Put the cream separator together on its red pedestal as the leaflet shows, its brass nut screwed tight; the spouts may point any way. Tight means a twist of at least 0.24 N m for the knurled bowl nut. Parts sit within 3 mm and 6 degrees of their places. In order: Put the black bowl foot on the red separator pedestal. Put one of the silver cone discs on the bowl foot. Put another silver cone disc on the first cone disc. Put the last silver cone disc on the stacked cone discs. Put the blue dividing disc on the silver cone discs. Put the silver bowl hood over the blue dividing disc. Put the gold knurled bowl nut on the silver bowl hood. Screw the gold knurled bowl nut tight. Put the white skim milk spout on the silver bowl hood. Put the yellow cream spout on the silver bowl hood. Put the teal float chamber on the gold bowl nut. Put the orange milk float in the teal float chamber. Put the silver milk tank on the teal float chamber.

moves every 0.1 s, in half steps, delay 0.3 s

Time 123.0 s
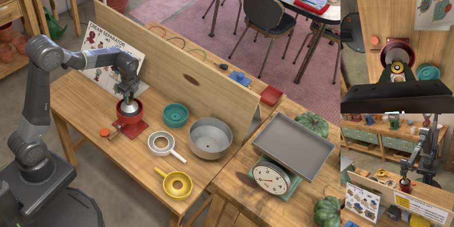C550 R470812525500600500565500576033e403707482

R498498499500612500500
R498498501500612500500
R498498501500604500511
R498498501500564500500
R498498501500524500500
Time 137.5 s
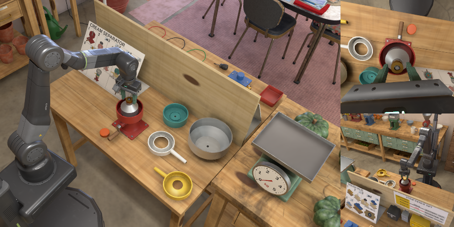C550 R470812525500600500411500546050e403707482

R507472481502478493500
R512486476502472491500
R515500471502466491500
R514508469501464489500
R515512471501464487500
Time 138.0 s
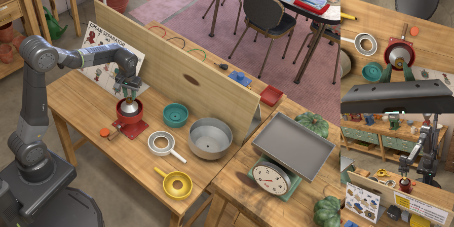C550 R472805522503600502406503535020e400705478

R515514471499464488500
R516514470496464487500
R516514470494466487500
R515514471494466487500
R514514469492464488500
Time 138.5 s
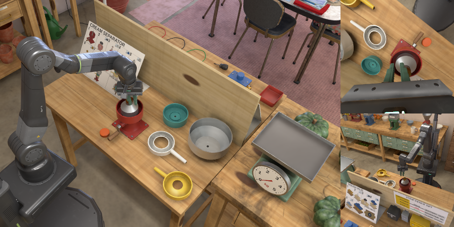C550 R476808514512599504401512502015e398703474

R514512469492466486500
R514512469490466486500
R514514469488466489500
R515514471487466489500
R515514471486468487500
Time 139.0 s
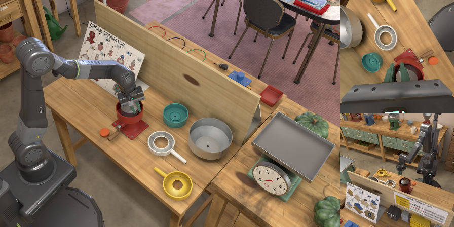C550 R481812506524597503409524465015e398703472

R514512469484468488500
R514512469482468488500
R514514469483468490500
R514514469481468491500
R514512469481470491500
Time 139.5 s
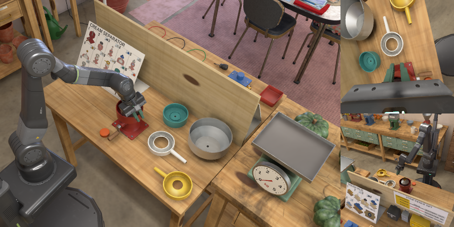C550 R485816498532595499425525438015e399703471

R514514469479470491500
R516516468477470492500
R522528469477472494500
R532544466477474494500
R540566466480478495500
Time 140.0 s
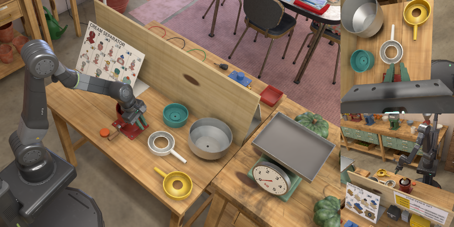C550 R490820490541591493449516416015e402704471

R547580468485482498500
R547584474489488499500
R541574482
R530556487499498498500
R519536493
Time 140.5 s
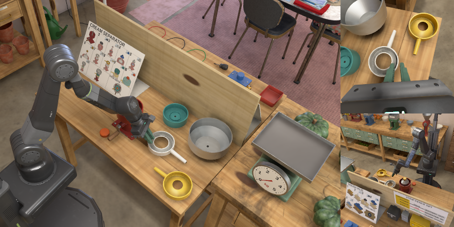C550 R500836481546588486468501405015e418711474

R509518495
hold
hold
hold
hold
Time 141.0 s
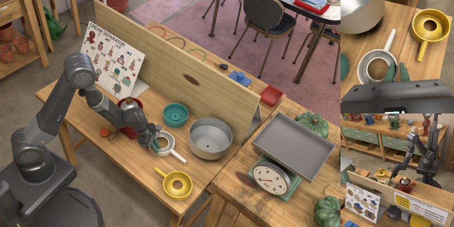C550 R506848479546587486470500405015e432720475

hold
R499510502
R499520502
R499526502
R498524501
R498520499
R498514499
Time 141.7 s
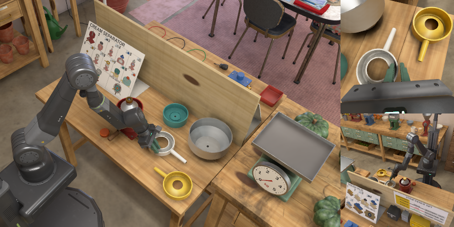C550 R506850479546587486470500405015e434721475

R496506501
hold
hold
R498498499500500500485
hold
